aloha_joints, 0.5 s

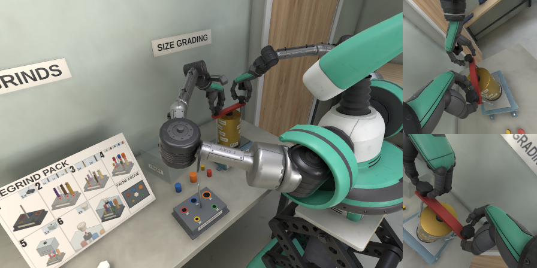R joints 131 43 -104 112 83 -69 60, 507 -77 279, 0 0 -100, 98 21 0, 43, tips 15 18 124, 24 76 126, 6 75 125, -10 40 66, -22 40 59. L joints 114 47 -89 96 118 -68 -26, 504 81 284, 1 0 -100, -26 96 0, 28, tips 15 -27 124, 24 -69 125, 6 -70 125, -10 -43 56, -22 -42 51. Torso joints 227. Base. Camera -101 621 712, 66 -50 -56, -63 -78 -5
[1.997, 0.818, -1.547, 1.674, 2.054, -1.183, -0.451, 0.29, 0.015, -0.027, 0.124, 0.024, -0.069, 0.125, 0.006, -0.070, 0.125, -0.010, -0.043, 0.056, -0.022, -0.042, 0.051, 2.284, 0.759, -1.810, 1.963, 1.456, -1.212, 1.046, 0.44, 0.015, 0.018, 0.124, 0.024, 0.076, 0.126, 0.006, 0.075, 0.125, -0.010, 0.040, 0.066, -0.022, 0.040, 0.059, 0.227, 0.000, 0.000, 0.000]

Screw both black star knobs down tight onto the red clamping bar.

[1.998, 0.813, -1.547, 1.668, 2.053, -1.186, -0.451, 0.14, 0.016, -0.052, 0.115, 0.022, -0.057, 0.122, 0.006, -0.059, 0.122, -0.010, -0.042, 0.056, -0.021, -0.041, 0.052, 2.281, 0.761, -1.809, 1.961, 1.457, -1.208, 1.039, 0.27, 0.015, 0.029, 0.124, 0.024, 0.069, 0.126, 0.006, 0.070, 0.125, -0.010, 0.040, 0.066, -0.021, 0.039, 0.060, 0.227, 0.000, 0.000, 0.000]
